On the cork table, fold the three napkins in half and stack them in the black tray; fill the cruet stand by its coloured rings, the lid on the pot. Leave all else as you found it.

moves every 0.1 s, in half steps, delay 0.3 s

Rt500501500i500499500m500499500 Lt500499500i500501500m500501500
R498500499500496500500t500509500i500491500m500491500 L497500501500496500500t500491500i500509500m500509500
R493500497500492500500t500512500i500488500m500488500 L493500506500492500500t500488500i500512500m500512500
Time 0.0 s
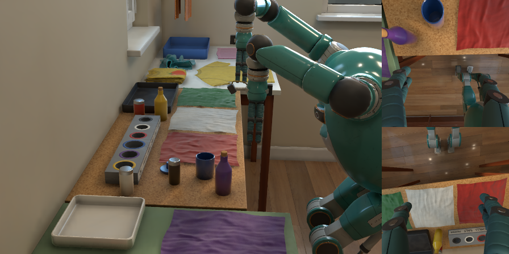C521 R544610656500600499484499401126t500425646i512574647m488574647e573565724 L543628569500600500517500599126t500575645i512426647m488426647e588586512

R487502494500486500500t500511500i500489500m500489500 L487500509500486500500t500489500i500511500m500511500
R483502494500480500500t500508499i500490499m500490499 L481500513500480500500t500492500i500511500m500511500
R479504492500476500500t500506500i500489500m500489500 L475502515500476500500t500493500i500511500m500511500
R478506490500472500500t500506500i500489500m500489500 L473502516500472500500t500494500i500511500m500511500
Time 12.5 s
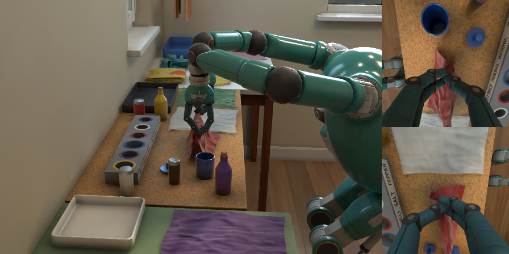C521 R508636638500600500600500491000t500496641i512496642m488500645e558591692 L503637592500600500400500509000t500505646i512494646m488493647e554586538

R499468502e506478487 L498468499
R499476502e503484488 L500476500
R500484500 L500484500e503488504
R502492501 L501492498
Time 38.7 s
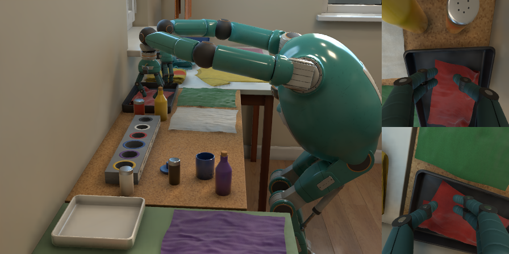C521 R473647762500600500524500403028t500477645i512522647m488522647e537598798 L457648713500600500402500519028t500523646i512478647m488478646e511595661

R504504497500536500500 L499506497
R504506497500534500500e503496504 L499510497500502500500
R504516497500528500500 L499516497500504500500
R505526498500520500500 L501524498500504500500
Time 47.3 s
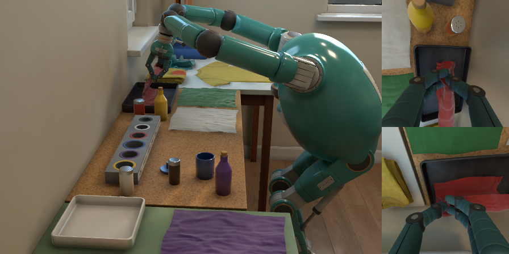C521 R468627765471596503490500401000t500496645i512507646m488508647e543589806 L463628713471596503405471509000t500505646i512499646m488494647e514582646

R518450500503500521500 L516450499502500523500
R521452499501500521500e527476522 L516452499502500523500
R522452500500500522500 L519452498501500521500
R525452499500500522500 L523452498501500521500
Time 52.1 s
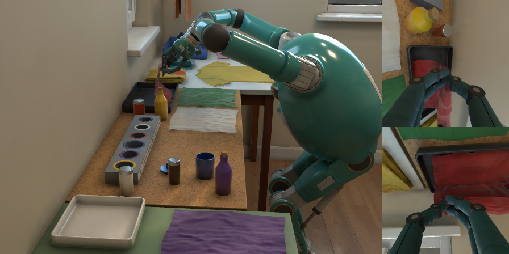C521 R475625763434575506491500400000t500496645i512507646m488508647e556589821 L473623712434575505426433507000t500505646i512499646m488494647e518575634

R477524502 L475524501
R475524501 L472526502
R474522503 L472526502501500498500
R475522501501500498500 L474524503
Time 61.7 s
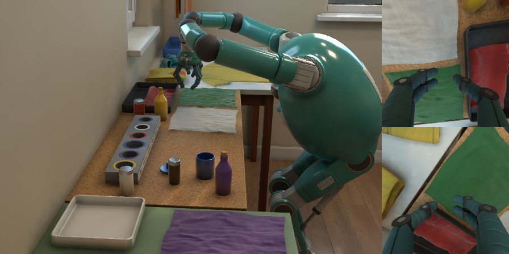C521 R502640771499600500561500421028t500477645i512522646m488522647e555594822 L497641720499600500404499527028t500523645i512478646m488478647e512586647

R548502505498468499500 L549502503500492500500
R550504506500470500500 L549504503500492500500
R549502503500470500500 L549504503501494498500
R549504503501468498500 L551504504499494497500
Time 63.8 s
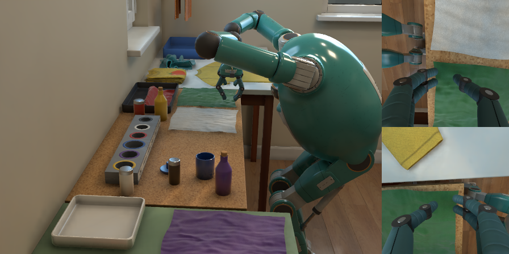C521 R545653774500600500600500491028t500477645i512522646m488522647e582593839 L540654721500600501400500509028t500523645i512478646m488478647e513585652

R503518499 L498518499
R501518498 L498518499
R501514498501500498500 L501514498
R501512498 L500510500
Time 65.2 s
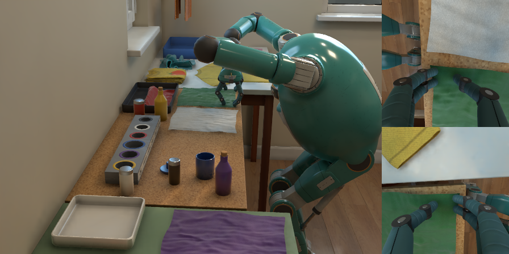C521 R546659773501600500600499491028t500477645i512522646m488522647e581596839 L539660721500600500400500509028t500523645i512478646m488478647e512589653

hold
hold
Rt500504500i500496500m500496500 Lt500496500i500503500m500504500
R500502500i500495500m500495500 L499504502i500504500
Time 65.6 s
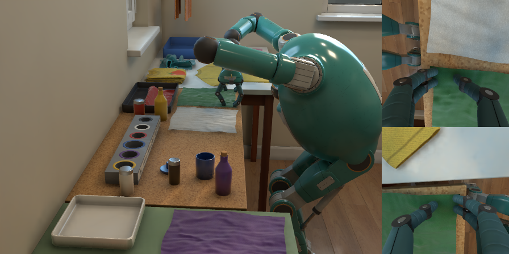C521 R546660773501600500600499491028t500477645i512522646m488522647e581596839 L539661721500600500400500509028t500523645i512478646m488478646e512589653

R500504500t500504500m500495500 Lt500496500m500504500
Rt500505500i500495500m500495500 L498506499t500496500i500504500m500504500
R499506502i500495500m500495500 Lt500496500i500504500m500504500
Rt500505500i500495500m500495500 Lt500496500i500504500m500504500
Rt500505500i500495500m500495500 Lt500495500i500504500m500504500
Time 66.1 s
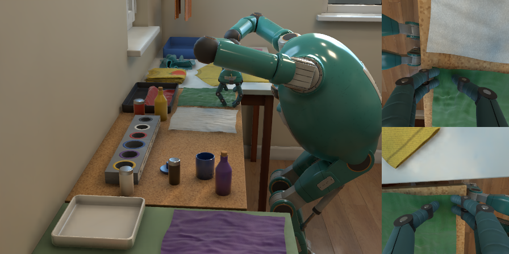C521 R546660773500600500600500491021t500480645i512518646m488518647e581596839 L539661721500600500400500509021t500520645i512481646m488482646e512589653

R502506501t500505500i500495500m500495500 Li500504500m500504500
Rt500505500i500495500m500495500 Lt500495500i500504500m500504500
Rt500505500i500495500m500495500 Lt500495500i500504500m500504500
R500504500t500505500i500495500m500494500 Lt500495500i500504500m500504500
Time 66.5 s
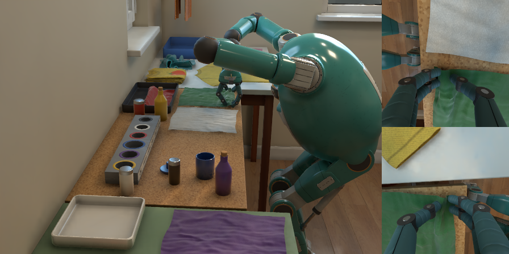C521 R546660773500600500600500491011t500485645i512512647m488513647e581596839 L539661721500600500400500509013t500516645i512486646m488486646e512589653

Rt500504500i500495500m500494500 Lt500495500i500504500m500504500
Rt500505500i500495500m500494500 Lt500501500i500504500m500504500
R497506501t500505500i500494500m500494500 L503504499i500504500m500505500
Rt500506500m500494500 Lt500502500i500504500m500505500
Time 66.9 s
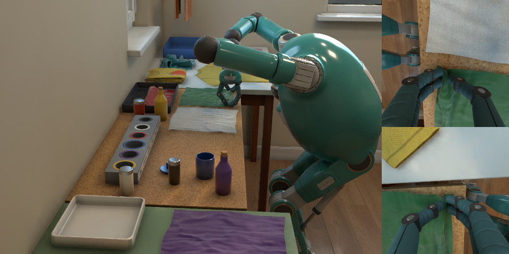C521 R546660773501600500600499491000t500490645i512507647m488509647e581596839 L539661721500600500400500509005t500512645i512490646m488490646e512589653

R497506501t500504498i500496498m500496498 L498506499i500504500m500505500
R497506501t500510495i500491496m500491496 Li500504500m500505500
Rt500515492i500487494m500487494 L498506499i500505500m500505500
R499504502t500516492i500486494m500486494 Li500505500
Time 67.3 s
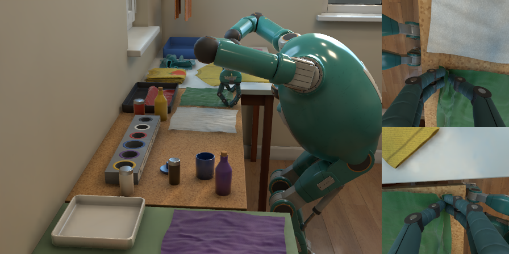C521 R546660773501600500600499491000t500492647i512505648m488506648e581596839 L540661721500600500400500509001t500513645i512494646m488495647e512589653

Lt500494498i500503498m500504498
R499506502 Lt500489495i500507496m500507496
Lt500485494i500509495m500510495
L498504499
hold
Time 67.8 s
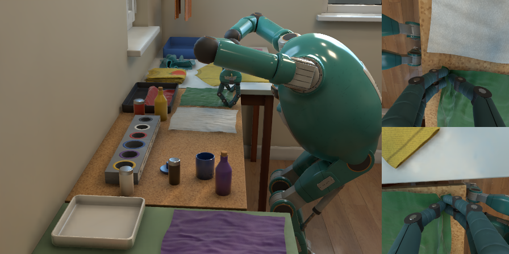C521 R546660773500600500600500491000t500493646i512504647m488505647e581596839 L539661721500600500400500509000t500513645i512497646m488498647e512589653

L498506499
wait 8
R499504502
hold
hold
R497500501 L498502499
R496494500501500503500 L496496500
R495488502 L493488501499500502500
R495482502501500503500m500489495 L495480502
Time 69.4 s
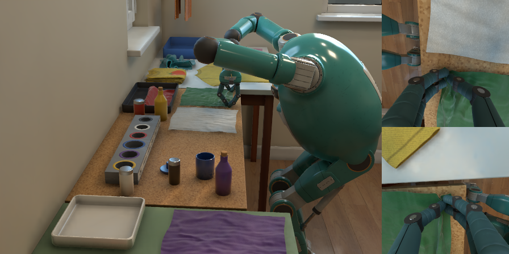C521 R546660773500600500600500491000t500493646i512504647m488505647e581596839 L539661721500600500400500509000t500510645i512499645m488498646e512589653

R493476501500500504500 L495476502500500504500
R491474500500500504500 L493474501500500504500
R489474499500500504500 L491474500500500504500
R489474499500500504500 L491474500500500504500
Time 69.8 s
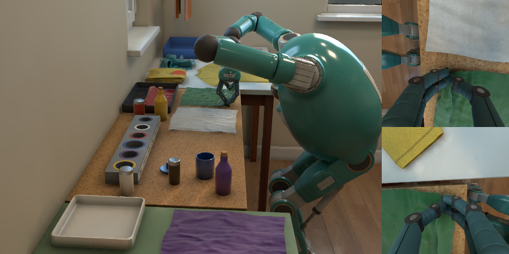C521 R545657773498600500600502491000t500494646i512503647m488501646e581595839 L538658721499600500400499509000t500510645i512499645m488498646e512588653

R491474500500500504500 L493476501500500504500
R493478501 L495478502
R495484502501500503500 L496482500501500503500
R496488500 L496488500
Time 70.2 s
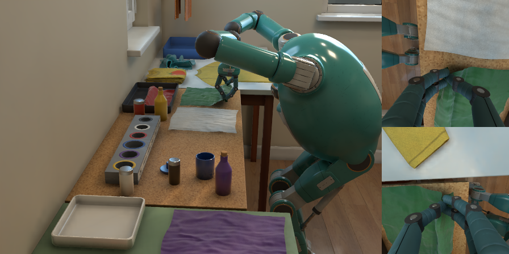C521 R542651773495600500599505491000t500494646i512503647m488500646e581594838 L536652721495600500401495509000t500510645i512499645m488498646e513584652

hold
L498498499
hold
R500500500 L500500500
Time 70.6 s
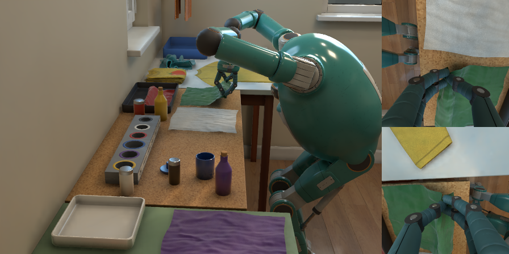C521 R541647774493600501599507491000t500494646i512503647m488500646e582592838 L535649722494600500401494509000t500510645i512499645m488498646e514582652

L499500502
R496492500500500504500 L496492500498500504500
R488484501499500506500 L491484500499500506500
R482474500500500509500 L484474501502500510500
R478466500501500512500 L478466500501500512500
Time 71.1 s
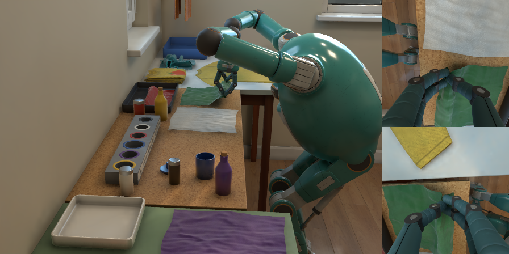C521 R541647774493600501599507491000t500494646i512503647m488500646e581592838 L535648722493600500401493509000t500510645i512499645m488498646e514582652

R472460498502500514500 L474460499502500514500
R470458499501500516500 L474458499501500516500
R470456499501500516500 L470456497500500518500
R468456498501502516500 L470456499500500518500
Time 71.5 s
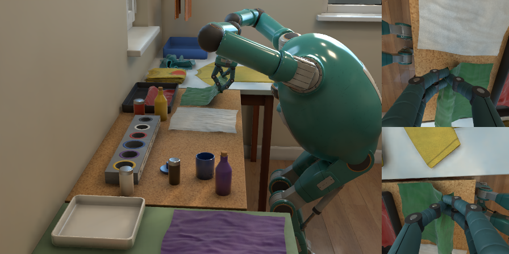C521 R537641774485599501598515491000t500494646i512503647m488500646e582591838 L531642722486599501401486509000t500510645i512499645m488498646e515578651

R466456497501502516500 L468456498501500516500e516468490
R466458497501500516500 L468456498501500516500e514472489
R466458497500500518500 L469458496500500518500e511478490
R467458495501500516500 L469458494500500518500e511480490
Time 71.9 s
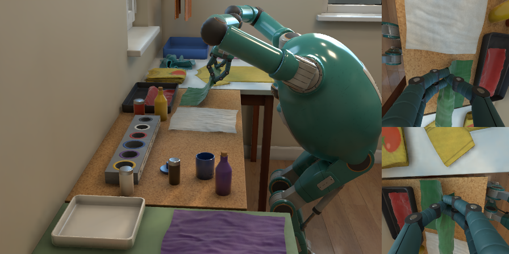C521 R530631773473596503596527491000t500494646i512503647m488500646e580589837 L524632721473596502404473509000t500510645i512499645m488498646e517573649

R469456494501500516500e489484490 L469456494501500516500e512480488
R469456494501500516500e490484489 L471456495502500514500
R470456493501500516500e487488490 L472456493501500516500
R469456492501500516500e484490488 L470456493501500516500
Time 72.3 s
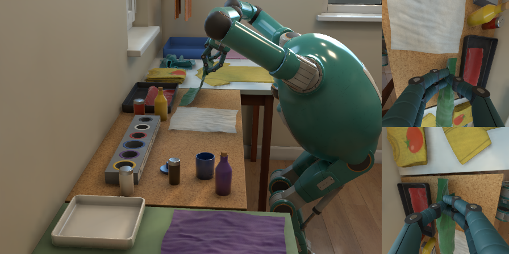C521 R522622773462592503592538491000t500494646i512503647m488500646e578587835 L517623721461592503408461508000t500510645i512499645m488498646e520567647

R469458492501500516500t500514493 L469458492501500516500
R467460491501500516500 L467460491501500516500
R462462491501500516500 L463462489501500516500
R458466491503500517500 L460466490501500516500
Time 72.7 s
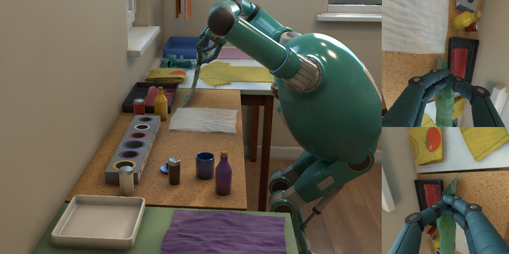C521 R515612771451587504587549492000t500494646i512503647m488500646e575584833 L510613719451587504413451508000t500510645i512499645m488498646e523563644

R453476491501500516500 L453476491501500516500
R451484492500500513500 L448482493502500514500
R448490493501500512500 L447488495501500512500
R447492495502500510500 L447492495500500509500
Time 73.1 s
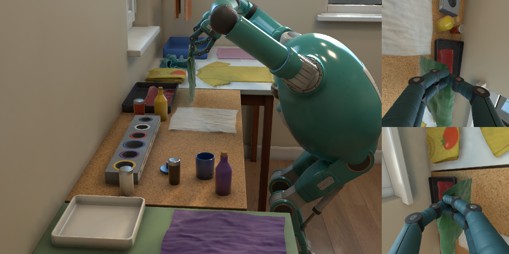C521 R506604769441581506580559493000t500494645i512503647m488500646e570583830 L501605717441581505420441508000t500510645i512499645m488498646e524562641

R449496496501500507500 L451494497501500507500
R455496496500500504500 L457496497500500504500e499504493
R466498497500500504500e489498490 L466500497500500504500
R477498498 L475498497
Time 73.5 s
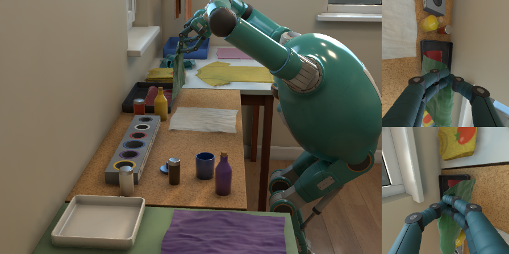C521 R495601768435576506575565493000t500494645i512503647m488500646e565584827 L490602716435576505424435507000t500510645i512499645m488498647e524563639

R489498499 L487500498
hold
hold
hold
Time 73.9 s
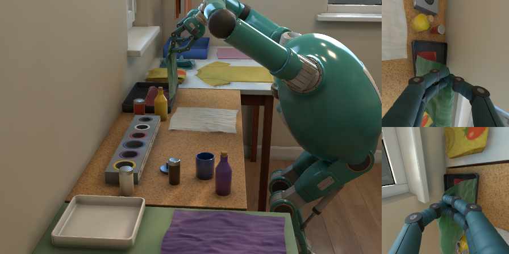C521 R488601768433574506574567493000t500494645i512503647m488500646e562584824 L483602716433574506426433507000t500510645i512499645m488498647e523564638

hold
hold
hold
hold
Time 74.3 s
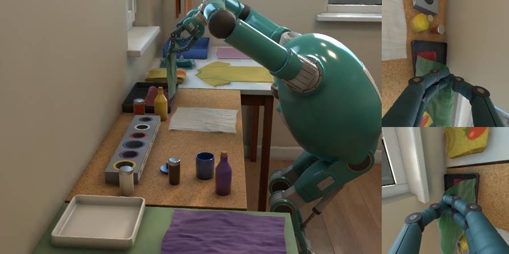C521 R488601768433574506574567493000t500494645i512503647m488500646e562584824 L483602716433574506426433507000t500510645i512499645m488498647e523564638

hold
hold
hold
hold
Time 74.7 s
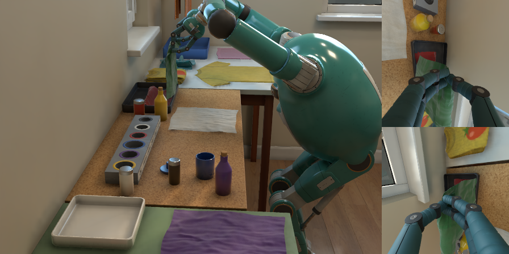C521 R488601768433574506574567493000t500494645i512503647m488500646e562584824 L483602716433574506426433507000t500510645i512499645m488498647e523564638

R494502499 L495500497
R486502496499500502500 L489502495
R479506492 L483504494501500503500
R477510493501500503500 L479508492
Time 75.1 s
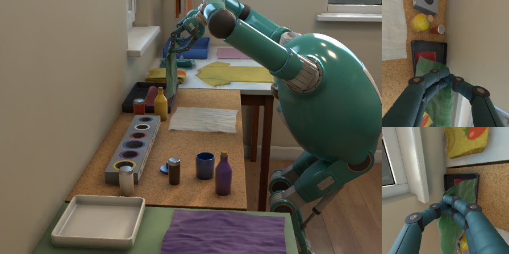C521 R488601768433574506574567493000t500494645i512503647m488500646e562584824 L483602716433574506426433507000t500510645i512499645m488498647e523564638

R473514496 L478514496501500503500
R474520499501500503500 L476520500501500503500
R478526500500500504500 L478524500501502503500
R480530500 L479528501501502503500
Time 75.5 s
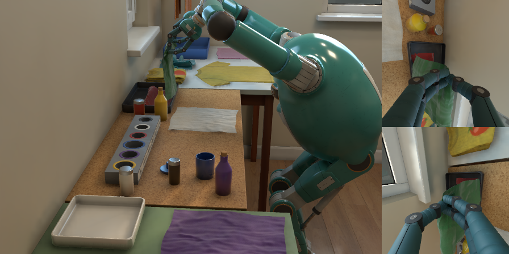C521 R483603767432573506573568493000t500494645i512503647m488500646e559585823 L479603714432573506427432507000t500510645i512499645m488498647e522566637

R479530501 L479530501501500503500
R479528501499500502500 L479530501
R477528502 L477528502
R477526502 L477526502
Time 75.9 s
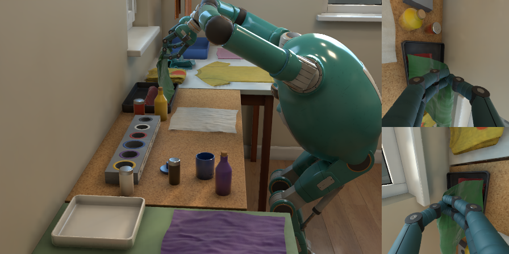C521 R478608767431572506572569493000t500494645i512503647m488500646e558588823 L474609715431572507428431507000t500510645i512499645m488498647e520569636

R477526502 L477526502499500502500
R475526501 L475526501
R475526501501500503500 L474526503e495510502
R475526501 L475526501
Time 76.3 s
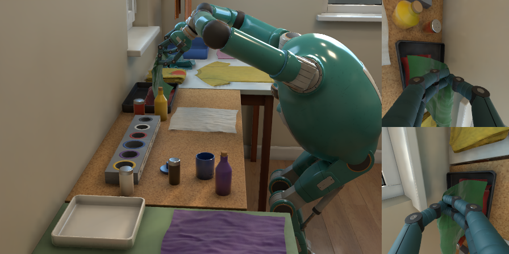C521 R473614767430572506571570493000t500494645i512503647m488500646e556591822 L469615715431572507429430506000t500510645i512499645m488498647e518573637

R475524501 L475524501
R475526501 L475526501501500503500
R475526501 L474526503
R477526502 L477526502
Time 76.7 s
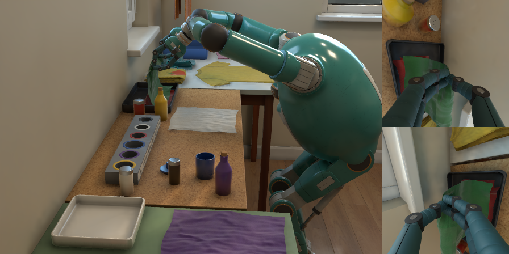C521 R467620768430571507571571493000t500494645i512503647m488500646e554594821 L463621716430571506429430507000t500510645i512499645m488498647e517575638

R476526504 L477524502
R477528502 L475526501
R477526502 L475528501
R477526502 L477526502
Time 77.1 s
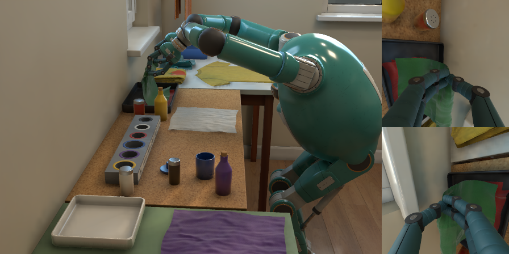C521 R462625768430571507570571493000t500494645i512503647m488500646e552597820 L458626716429570507430429506000t500510645i512499645m488498647e515579639

R478528500 L479528503
R479530501 L479528501
R484528501 L484528501501500498500
R487526500501500498500 L487526500
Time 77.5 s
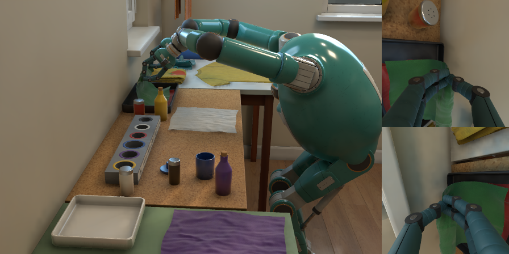C521 R457631769430571506571571493000t500494645i512503647m488500646e550600818 L453632717429570507430429506000t500510645i512499645m488498647e514583641

R491520500 L490520502499500497500
R495514502 L496514500e499500506
R497508501498500499500 L497508501
hold
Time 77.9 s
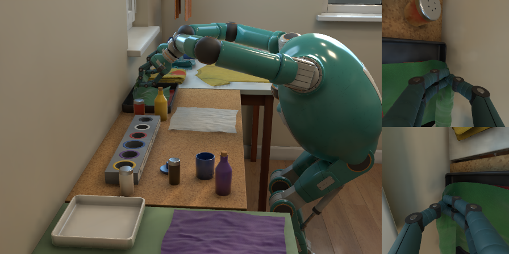C521 R453637769430571507571570494000t500494645i512503647m488500646e548604816 L449638717430571507429430506000t500510645i512499645m488498647e512587642

hold
hold
hold
R504500500500498496500 L503500499500500496500
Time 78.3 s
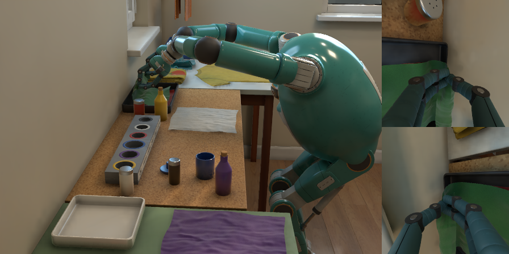C521 R453639769431572506571570493000t500494645i512503647m488500646e547604816 L449640717431572506429430507000t500510645i512499645m488498647e512587643

R506500501499498493500 L506500501499500493500
R508500502501500489500 L507502499499500488500
R511502501501500485500 L509504500501500485500
R513504500500500482500 L512504499500500482500
R514506498499500479500 L513504500498500481500
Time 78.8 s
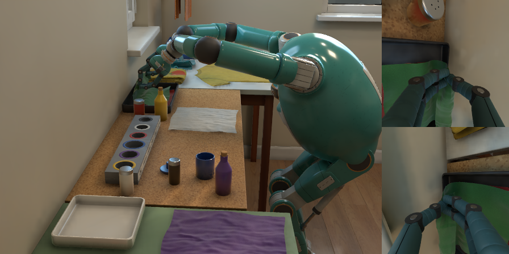C521 R454639769433574505574567493000t500494645i512503647m488500646e547604816 L450640717433574506426433507000t500510645i512499645m488498647e512587643

R515506501499500479500 L513506500499500479500
R515506501499500479500e491488487 L513508500499500479500
R515508501499500479500e491490487 L513508500497500479500
R514508498499500479500e488492483 L513508500497500479500
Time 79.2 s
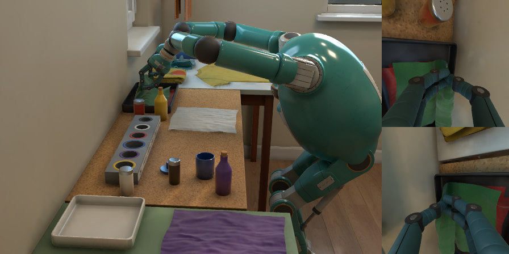C521 R457640769444583505583556493000t500494645i512503647m488500646e546602814 L452641717444583505418444507000t500510645i512499645m488498647e512587644

R514510498500500478500 L514510498499500479500
R513510500499500479500 L514510498499500479500
R513512500499500479500 L513510500499500479500
R513512500499500479500 L515512501499500479500
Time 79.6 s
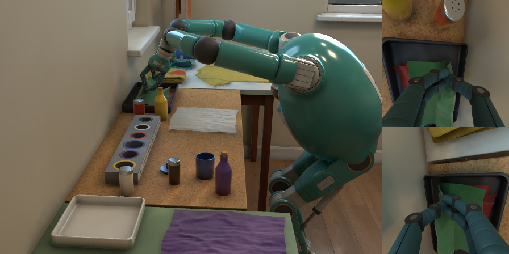C521 R461642769458591504590542493000t500494645i512503647m488500646e544601811 L456643717458591504410458508000t500510645i512499645m488498647e512588647

R513512500499500479500 L514514498499500479500
R513514500499502479500 L512514499499500479500
R512516499499502479500 L511516501499500479500
R512518499499500479500 L510518498499500479500
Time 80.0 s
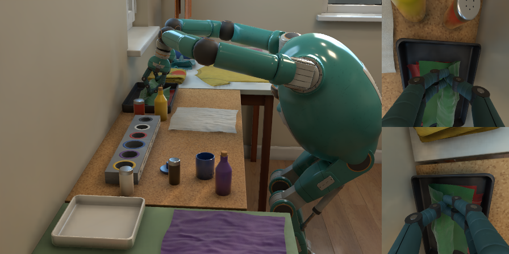C521 R464645768472596502596528492000t500494645i512503647m488500646e542601808 L459646716473596503404472508000t500510645i512499645m488498646e511590649

R509518500500500480500 L510518498498500481500
R509518500500500482500 L507516499499500484500
R506514501500500487500 L504514500499500488500
R504510500500500491500 L504510500500500491500
